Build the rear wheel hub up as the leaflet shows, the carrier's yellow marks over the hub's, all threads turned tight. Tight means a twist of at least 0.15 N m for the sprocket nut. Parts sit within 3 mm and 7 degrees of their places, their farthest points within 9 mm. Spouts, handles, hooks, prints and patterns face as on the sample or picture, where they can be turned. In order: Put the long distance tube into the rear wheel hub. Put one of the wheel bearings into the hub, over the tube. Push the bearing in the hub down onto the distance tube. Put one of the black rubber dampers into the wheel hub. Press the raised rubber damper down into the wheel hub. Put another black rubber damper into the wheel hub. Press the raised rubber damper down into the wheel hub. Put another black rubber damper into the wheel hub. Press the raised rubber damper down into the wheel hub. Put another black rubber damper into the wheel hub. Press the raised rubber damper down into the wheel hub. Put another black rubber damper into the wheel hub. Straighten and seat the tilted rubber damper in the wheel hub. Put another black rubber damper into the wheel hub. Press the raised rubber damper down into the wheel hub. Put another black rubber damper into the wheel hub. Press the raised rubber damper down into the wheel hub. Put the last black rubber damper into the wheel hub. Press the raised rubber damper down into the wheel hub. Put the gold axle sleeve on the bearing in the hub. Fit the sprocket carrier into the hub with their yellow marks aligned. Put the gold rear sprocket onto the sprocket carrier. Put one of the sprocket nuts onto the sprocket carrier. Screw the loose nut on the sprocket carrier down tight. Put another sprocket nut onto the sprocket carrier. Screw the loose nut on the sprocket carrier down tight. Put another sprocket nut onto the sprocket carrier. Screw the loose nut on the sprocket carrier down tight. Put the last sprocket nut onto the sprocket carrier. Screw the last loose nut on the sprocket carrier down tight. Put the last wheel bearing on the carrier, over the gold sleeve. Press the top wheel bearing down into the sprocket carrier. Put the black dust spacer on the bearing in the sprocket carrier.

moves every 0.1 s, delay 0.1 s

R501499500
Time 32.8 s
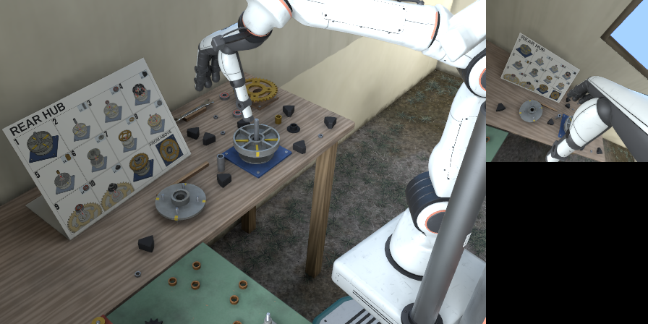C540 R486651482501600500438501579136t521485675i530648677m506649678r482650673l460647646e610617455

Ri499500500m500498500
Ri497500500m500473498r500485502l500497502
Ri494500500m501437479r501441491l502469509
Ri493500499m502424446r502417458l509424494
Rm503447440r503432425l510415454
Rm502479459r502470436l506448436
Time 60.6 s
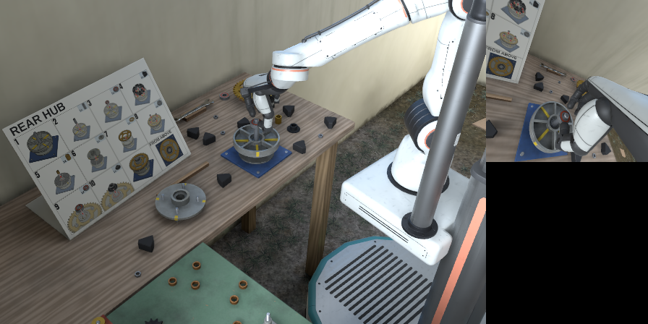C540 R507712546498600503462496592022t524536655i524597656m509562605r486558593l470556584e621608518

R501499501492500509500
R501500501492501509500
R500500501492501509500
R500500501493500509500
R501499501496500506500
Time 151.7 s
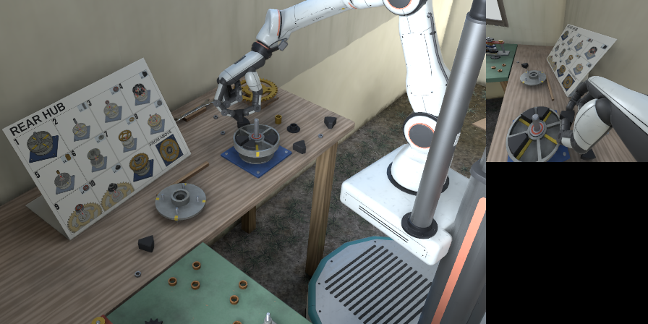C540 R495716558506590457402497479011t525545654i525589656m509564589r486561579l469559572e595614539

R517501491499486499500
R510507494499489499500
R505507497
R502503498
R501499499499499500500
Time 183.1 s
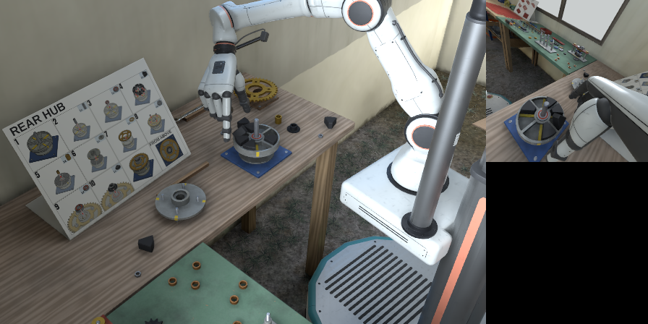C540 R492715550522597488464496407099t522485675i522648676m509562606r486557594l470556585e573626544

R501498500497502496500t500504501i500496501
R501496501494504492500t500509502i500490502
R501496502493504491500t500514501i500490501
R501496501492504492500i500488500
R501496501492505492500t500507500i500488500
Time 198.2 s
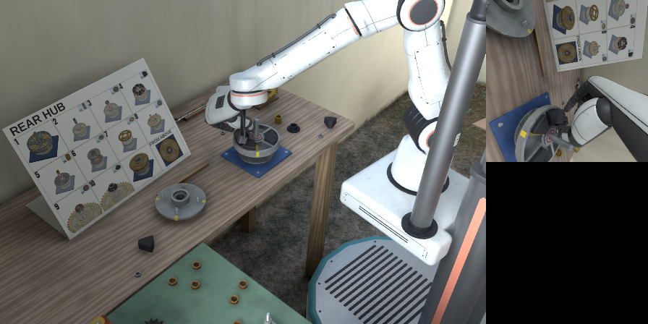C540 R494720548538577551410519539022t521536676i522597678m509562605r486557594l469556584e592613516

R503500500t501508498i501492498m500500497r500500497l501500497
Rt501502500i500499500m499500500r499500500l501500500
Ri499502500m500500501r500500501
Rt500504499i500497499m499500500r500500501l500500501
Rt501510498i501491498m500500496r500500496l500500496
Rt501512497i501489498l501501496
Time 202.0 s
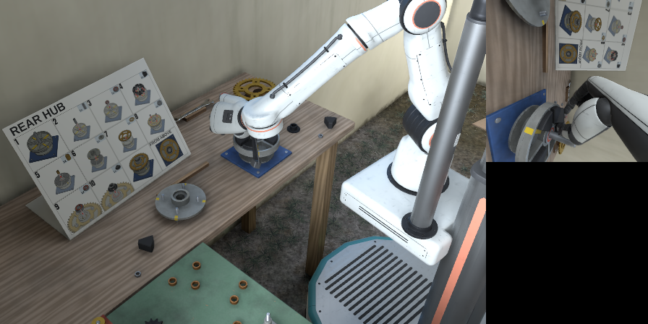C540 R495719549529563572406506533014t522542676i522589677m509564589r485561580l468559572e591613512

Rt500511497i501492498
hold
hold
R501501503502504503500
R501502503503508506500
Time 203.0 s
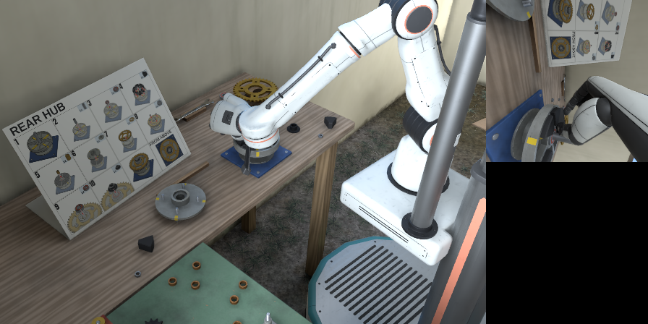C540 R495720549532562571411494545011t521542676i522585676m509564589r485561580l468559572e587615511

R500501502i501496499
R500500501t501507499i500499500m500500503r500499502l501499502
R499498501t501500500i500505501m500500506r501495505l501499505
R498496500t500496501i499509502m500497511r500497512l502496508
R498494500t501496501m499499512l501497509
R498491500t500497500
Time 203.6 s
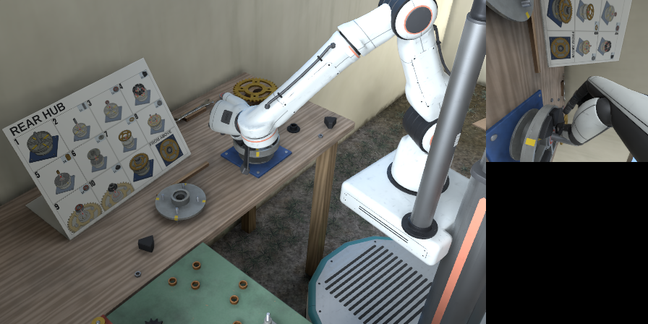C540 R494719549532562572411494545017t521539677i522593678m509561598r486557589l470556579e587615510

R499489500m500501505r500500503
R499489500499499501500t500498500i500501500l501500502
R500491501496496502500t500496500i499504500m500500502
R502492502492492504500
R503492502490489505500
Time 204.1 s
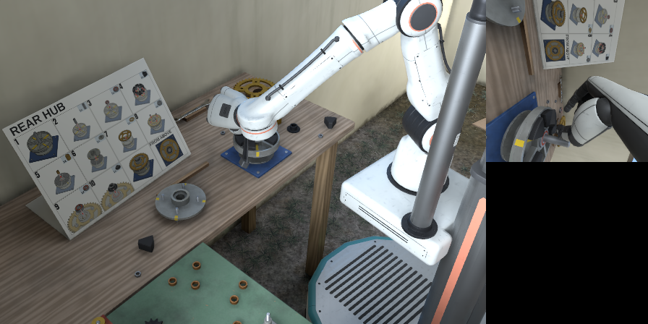C540 R493714549528565570409494542023t521535677i521597678m509562605r486557594l470555585e594612513

R503492503489488504500i500501500
R503493503489489504500
R503493504489489504500
R504494505489489503500t497497500
R504494505488489503500
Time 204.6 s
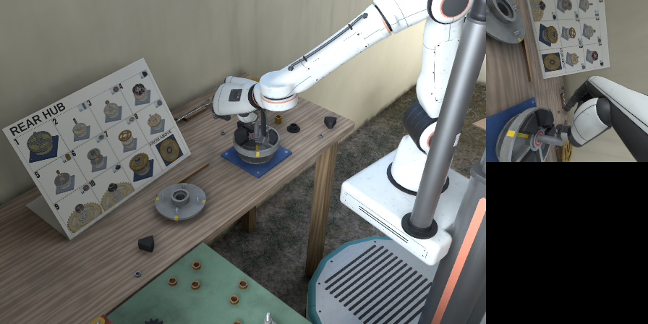C540 R492711550509579560403494523022t524537676i522599678m509562606r486557594l470555585e612608518

R504494504488489502500t497495501
R503494504489489502500t498495501
R501494504490490502500
R500494504490491501500t501501500
R501494504491492501500
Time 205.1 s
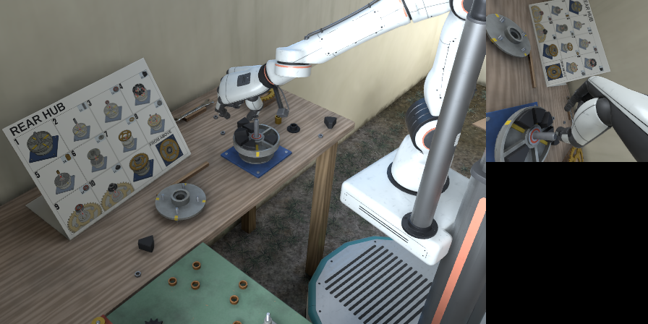C540 R493709551497590544400495505027t520532677i522599678m509562606r486557594l470555585e623608518

R501495504493493501500
R501496503494495500500
R500496503494495500500
R500496502495496501500
hold
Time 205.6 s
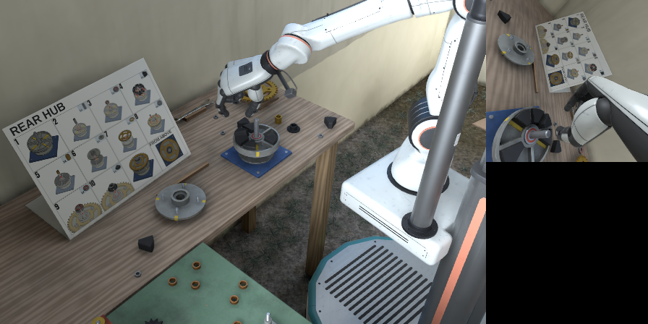C540 R492707552492595531400494494026t521533677i522599678m509562606r486557594l470555585e624608517

hold
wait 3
Ri499502500
Rt500491502i499513502
Rt500473502i499525502
Rt500460499i500539499
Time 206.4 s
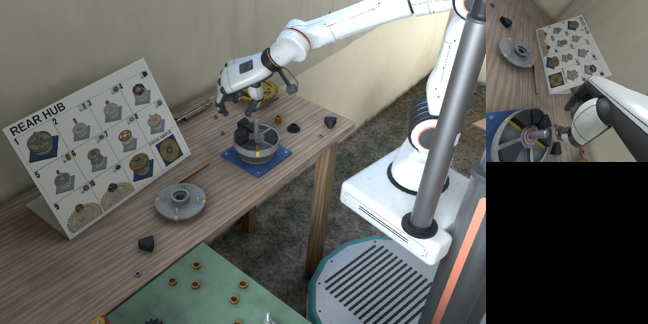C540 R492707551492595530400493493036t521527678i521608680m509562606r486557594l470555585e624608517

Rt501466497i501535496
Rt500477496
hold
Rt500496499
hold
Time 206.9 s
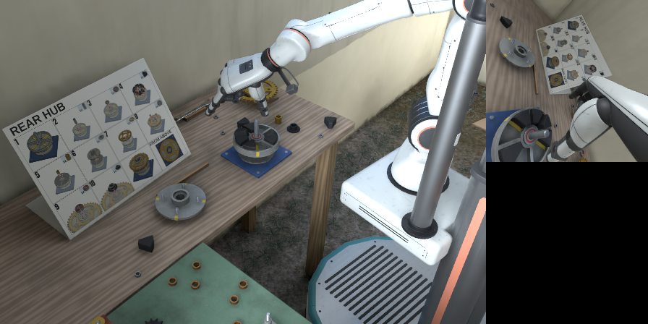C540 R492707551492595530400494493099t521484675i522648676m509562606r486557594l470555585e624608517

R501500501499498500500t501510501i500496501
R502501501498494499500t500515502i500491502
R503501501496491499500t500515501i500489501
R503501500495490499500t500512500i500487500
R502501500495490499500t500510500i500489500
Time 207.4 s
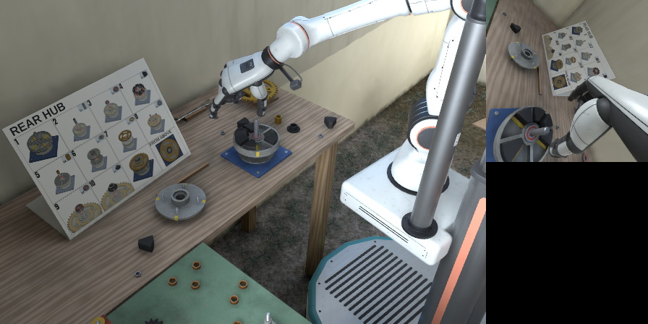C540 R493708551490597524402494482074t522502677i522634678m509562606r486557594l470555585e623608517

R502502501496490499500t500512500i500488500
R502502501496490499500t500512500i500488500
R502502501495490498500t500510500i500489500
R501502501495490498500t500508498i500488495
R501502501495490498500t500508492i500488488
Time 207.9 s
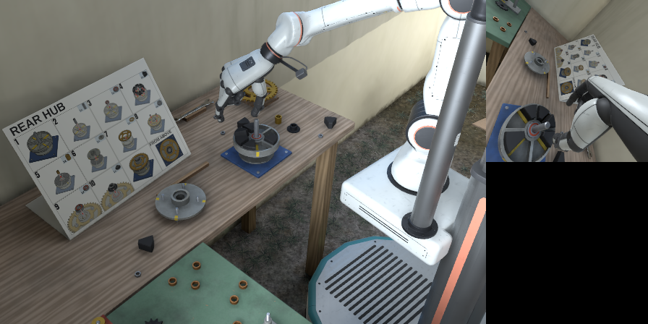C540 R493709550489598514407495464048t522519676i522614677m509562606r486557594l470555585e618608519

R502502501496490498500t500509484i501488481
R502502501496490498500t500506487i502489484
R501503501496490497500t500503491i501496491
R501503501496490497500t502507492i501497498
R501503501496490497500t501506494i500497500
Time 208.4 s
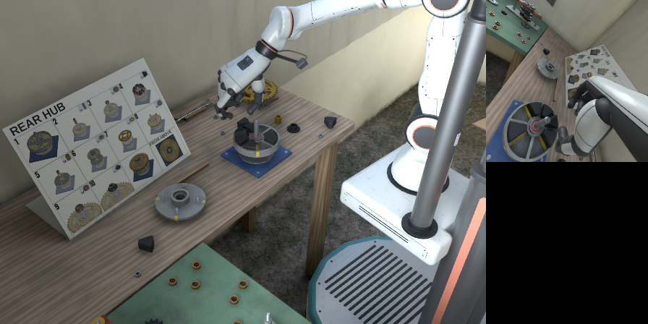C540 R493711550491599505416495447029t523531659i524599656m509562606r486557594l470555585e610609524

R501502501496490497500
R501502500496490497500t500501499
R501502501496490497500t501501500
R500503501496490496500
R500503501496490496500t501502500
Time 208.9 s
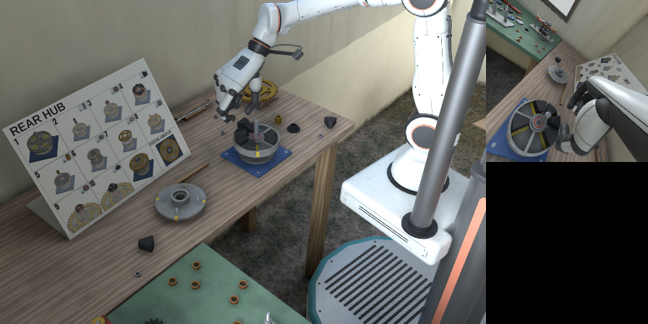C540 R494712550496600497427495432023t524535655i524596657m509562606r486557594l470555585e600611530

R500503500497490496500
R500502500497490496500
R500502500497490496500
R500503501497490496500
R500503500497490496500
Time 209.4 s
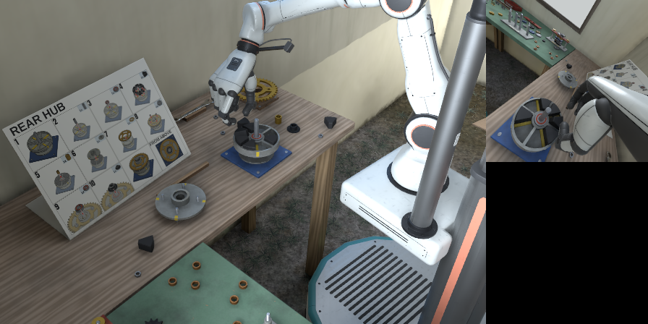C540 R494714550505600491442496419022t524536655i524596657m509562606r486557594l470555585e590615536

R500503500497490496500
R501502500498490495500
R500502500498490495500
R500502500498490496500
R500503500498491496500
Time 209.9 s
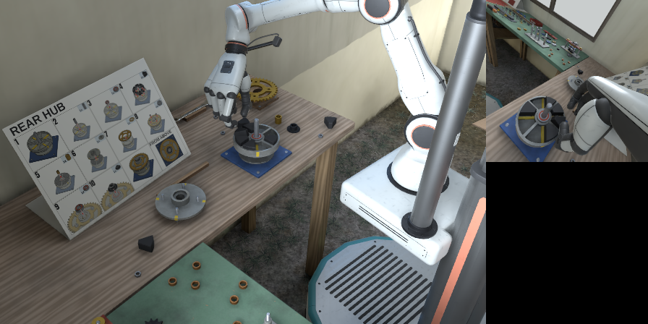C540 R494716550514598489458496409021t524536655i524596657m509562606r486557594l470555585e580621541

R500502500498492496500
hold
R501499500500499499500
hold
hold
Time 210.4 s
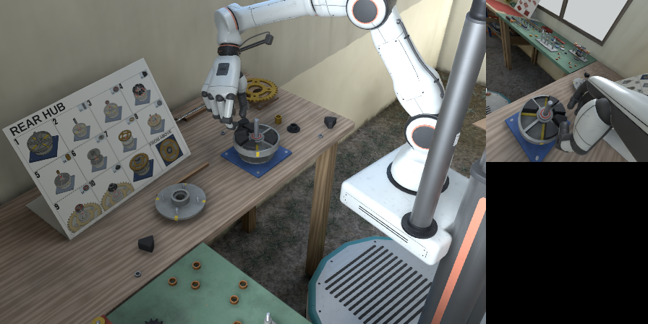C540 R494716550519598489465496407021t524536655i524596657m509562606r486557594l470555585e575624543

hold
hold
R502499499
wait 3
R503500499501500501500t500504500i501495500
R504502498502501501500t500505500
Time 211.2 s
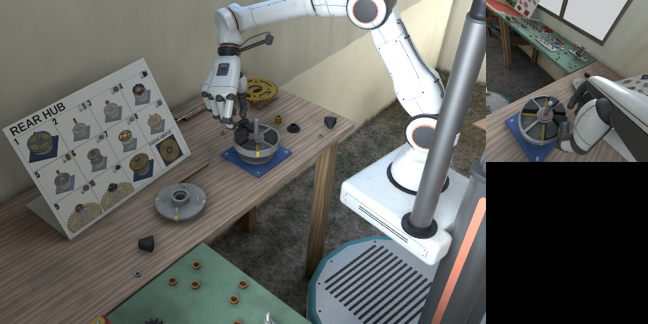C540 R494717550519598489465497407020t524537655i524595657m509562606r486557594l470555585e576624543

R505503497502502501500i501495500
R505503498502501501500i500495500
R505503498502501501500t500502500i500495500
R504502498502501501500t500502500i500495500
R504501499t500503500i501495500
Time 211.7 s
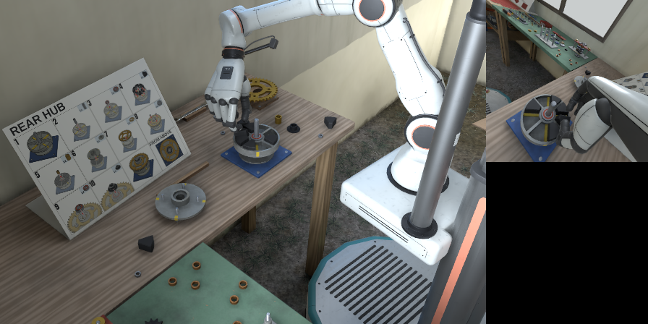C540 R496719549517598492462499407011t524542655i525588657m509562605r486557594l470555585e579622541

Rt500504500i501494500
R501499500t500504500i501494500
Rt500504500i500495500
Rt500504499
R502499500t500504499
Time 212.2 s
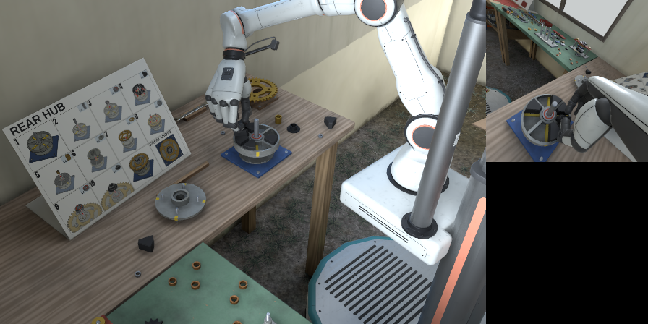C540 R496719549517598493462500407002t524548655i526580657m509562605r486557594l470555585e579621540

R502502500t500504500
R502504500t500504500
R502505500t500500499i500498499
R502505500t500504498i501494497m500500497r500501497l500501498
R503505499501500502500t500501500i500498499m500501500r500501500l500501500
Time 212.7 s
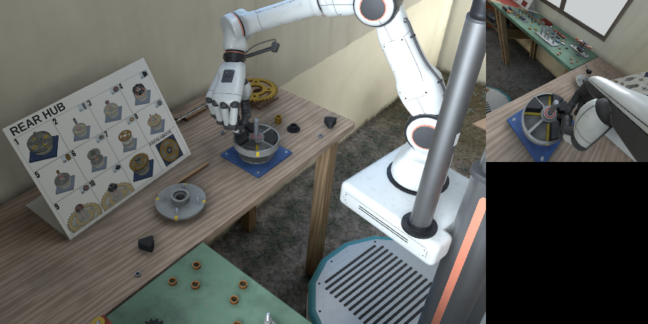C540 R496721549517598493462500407000t524553654i526578656m509561604r486557593l470555584e579622541

R503504499501501504500t501504499i501496498m500500498r500500498l500500498
R505503499502500505500t500500501i500503502m499500502r500499502l500500501
R505505500502500505500
R506506500502500504500i499504503
R506508500502500504500
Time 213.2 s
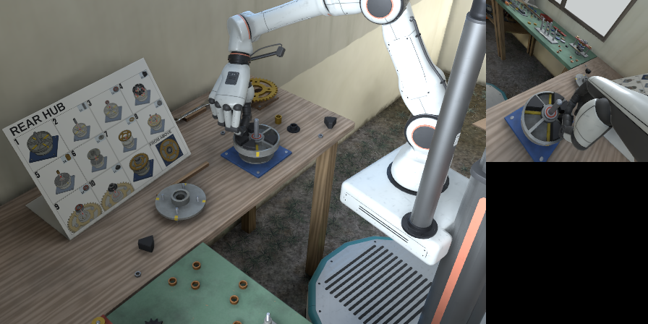C540 R496722548510599495462499408000t525555653i527577654m508561605r486557594l470556584e582619539

R506510500i499504504
R504511501t500500501i499501502r500501499
R503511502t500502499i500497500m501500497r500501497l501500497
R502511503t501505498i501494498m501500495r500500496
R502512503t501507498i501493498r500500496l501501496
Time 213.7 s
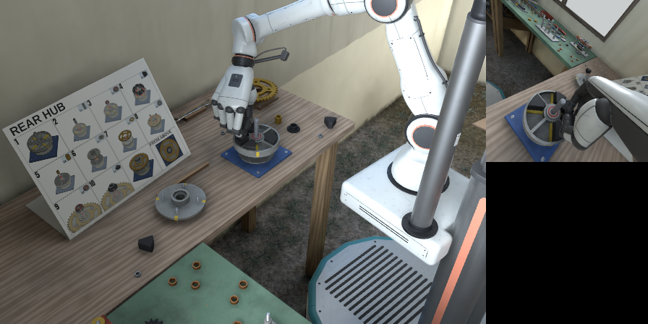C540 R497724548507600496461499408000t525557652i527577654m509562602r486557591l470556582e584618538

R501512502i501494498m500500495r500500496l501501496
R501514503m500500495r500500496
R501515503r500501496l500501497
R501515503t500505499m500500496r500501496l500501497
Rt500506499i500493499m500500496r500501496l500501497
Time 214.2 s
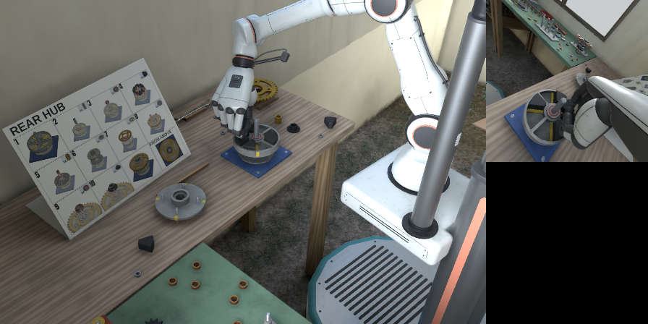C540 R497725548506600496461499408000t526559651i527577653m509562596r486558585l470558577e584618538

Rt500507498i500493498m500500496r499501496l500501497
Ri501492498m500501496r499501497l500501497
R500513503
R500506503t500504500i500496500m500500502r500500502l501499501
R501496503500500499500t499496502i499502502m500496506r501497505l501497504
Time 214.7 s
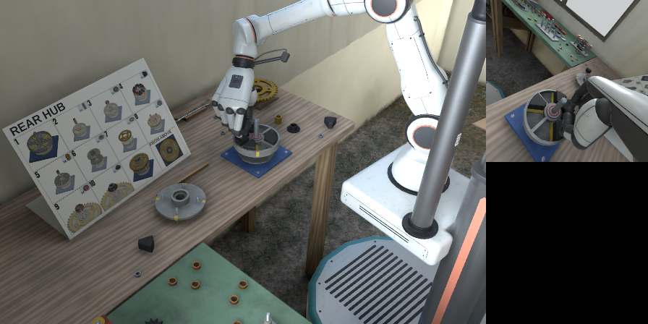C540 R497725548507600496462499408000t525559651i527576653m509563591r486558581l469559574e584618538

R502483506500505498500t499485504i498512503m500499508r500499508l500499507
R505472511499510498500t500482505i498515502m500500507r500499506l500499505
R513474520497514497500t500487502m500500505r500499505
R520485530497517496500t500495500i499505501m499500503r500500503l500500502
R523497535497518496500m499501505r500500503l500500502
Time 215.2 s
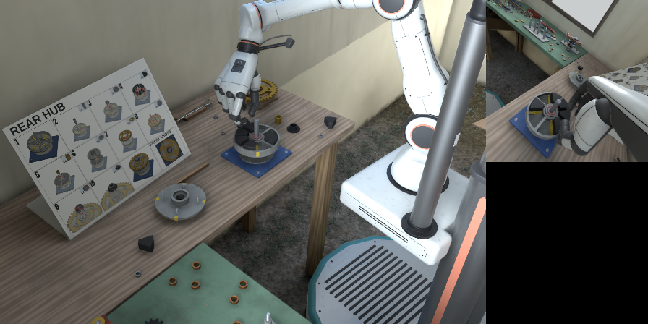C540 R502715557510599492444499417013t524541655i524592656m509560601r486556591l469557581e591616538

R523503535496517496500l500500502
R525508534496517496500r500501502l501500502
R526509533497517497500l501500502
R530510529497518497500l501499501
R534510526497518497500l500499501
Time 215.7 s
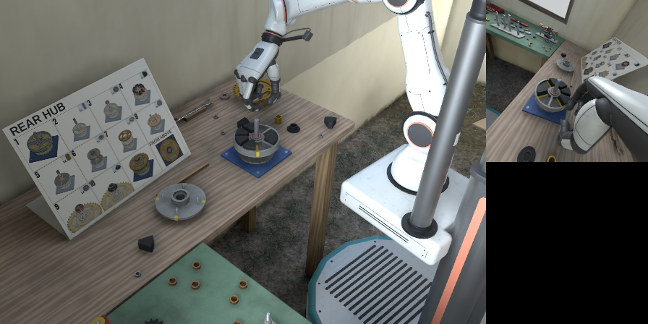C540 R514718573512598481422498438015t524541655i524593657m509561605r486557594l470556584e595615542

R537510521497517498500
R538510517497517498500
R539510513496517498500
R541510510496517498500
R542509508496517498500
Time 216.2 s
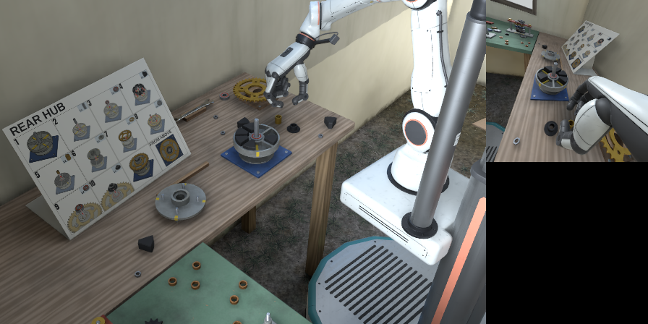C540 R536724583506595469404497471015t524541655i524593657m509561605r486557594l470556584e607612541

R542509506496517499500
R542510504496517499500
R542510502496516499500
R539509501496515499500
R535508500496513499500
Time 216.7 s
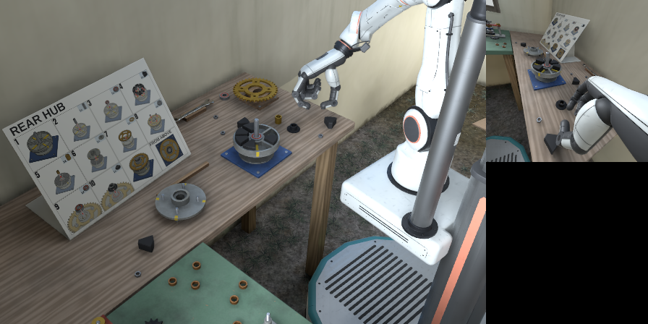C540 R558729585494592460400495504015t524541655i524593657m509561605r486557594l470556584e616610535

R528506499497510499500
R520504499498507499500
R510502499499504499500
hold
hold
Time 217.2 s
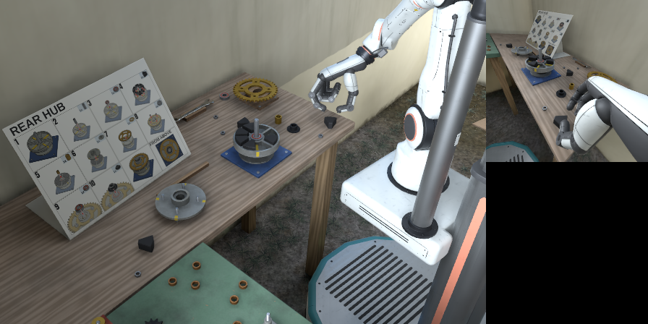C540 R566731585489590458402496517015t524541655i524593657m509561605r486557594l470556584e618609533

R500499500
R500500500
R500505496
R499511493
R499514492
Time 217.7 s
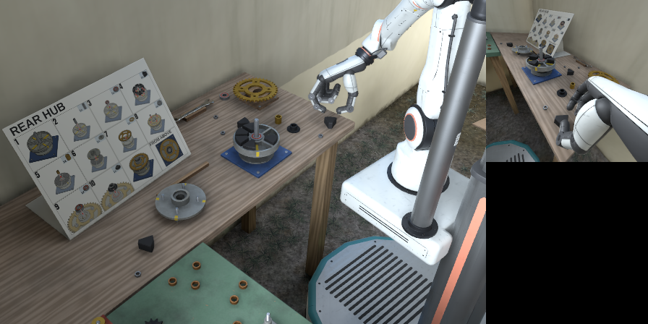C540 R566734583490590458401496517015t524541655i524593657m509561605r486557594l470556584e618609534

R500514493
R500511496
R500509498
hold
R500501500
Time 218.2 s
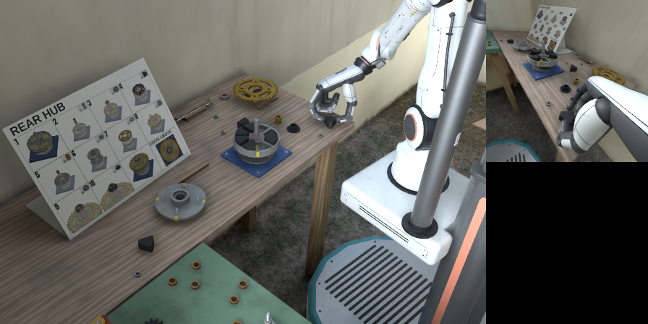C540 R566739581490590458401496517015t524541655i524593657m509561605r486557594l470556584e617610537

hold
Rt500505500i501494500
hold
Rt500501500i500498500
Rt500501499i500498498r500500499
Rt501504497i501495496m500500496r500500496l501501497
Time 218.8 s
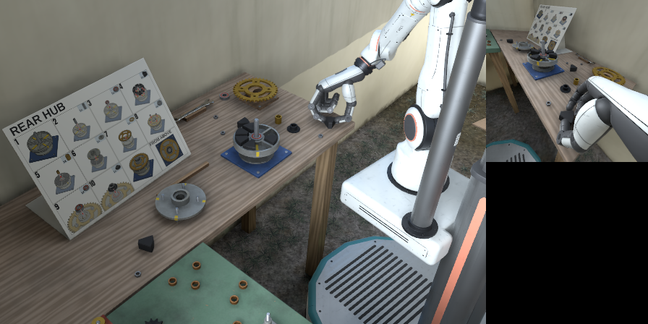C540 R566739581490590458401496517012t524543655i525590658m509561605r486557594l470556584e617610537

Rt501507497i501492496l501501496
Ri501493497m500500495r500500496
Rm500500495r500500496l501501497
Rt501507498i501494498r500500496l501501497
Rm500500496r500501496l500501497
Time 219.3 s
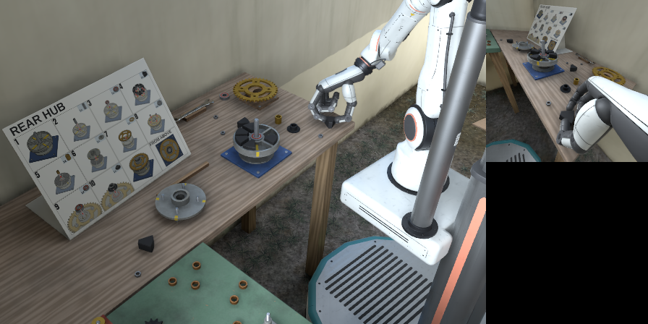C540 R566739581490590458401496517010t525544654i525589656m509561598r486557588l470557579e617610537

Rm501500496r499501496l500500497
Ri501493498m501500496r499501496l500501497
Rm500500496r499501496l500501497
R500500500
Rt500508497m500502498r500502498l500501498
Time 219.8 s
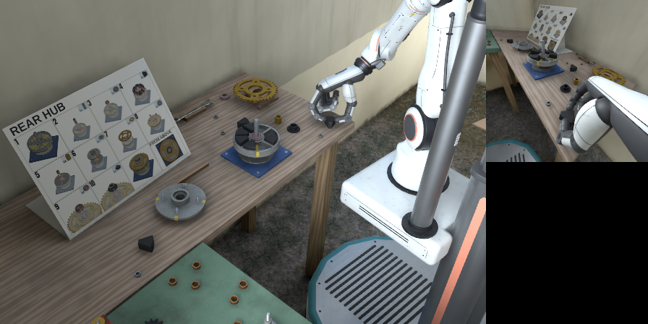C540 R566739581490590458401496517010t525544654i525588656m509562591r486558582l469559574e617610537

hold
Rm500502498r500502498
hold
R499499499
R494493496
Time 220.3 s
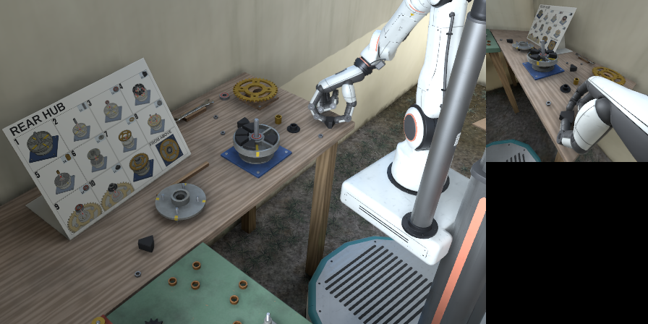C540 R566739581490590458401496517011t524544654i525589656m509564589r486561579l469560573e617610537

R486487493500501500500
R475482488501503500500
R467481484500504500500
R461479481500504500500
R459479480500505501500
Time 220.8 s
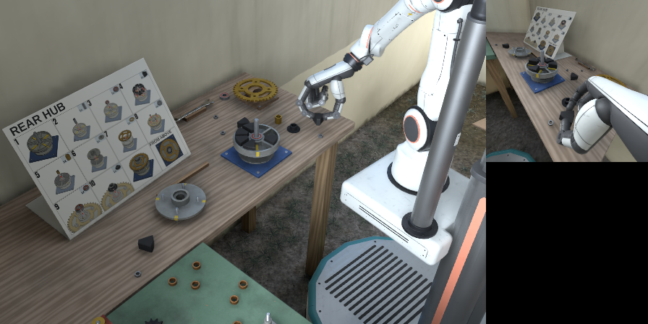C540 R553732576489590458402498521011t524544654i525589656m509564589r486561579l469560573e618609527

R459478480500506501500
R458478480500506501500
R458479480500505502500
R458480480500505502500
R459481481500505501500
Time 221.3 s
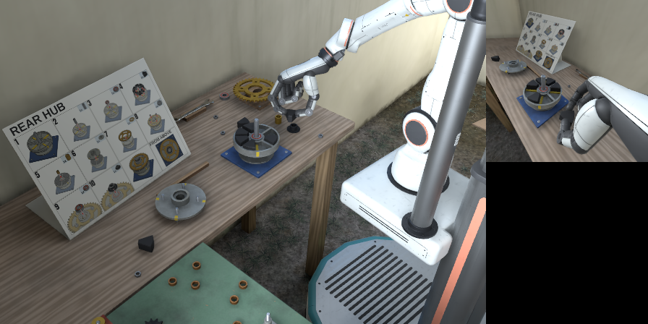C540 R528720563486591460405498530011t524544654i525589656m509564589r486561579l469560573e623608515

R461484482500505501500
R466490484500505502500
R472495487500504502500
R482502491
R490508495500502501500
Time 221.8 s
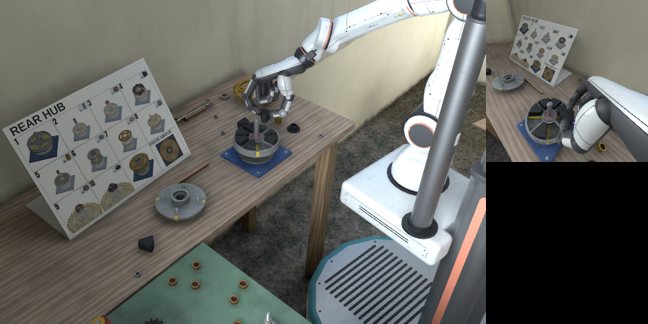C540 R511715556484591461407499536011t524544654i525589657m509564589r486561579l469560573e624608515

R496506498
hold
hold
R501500501
R501501501
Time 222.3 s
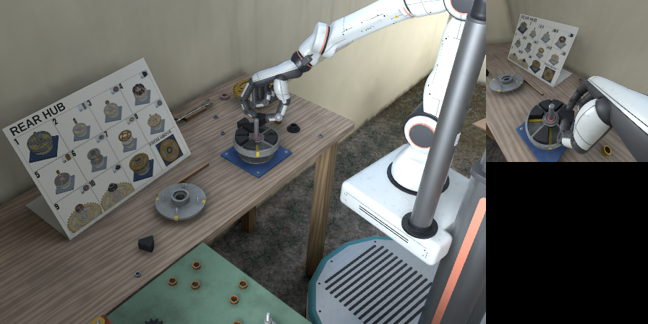C540 R509717555482590461407498537011t524544654i525589657m509564589r486561579l469560573e622608517

R501504500
R501508500500501500500
R501510500
R501509499500501501500
R500507500
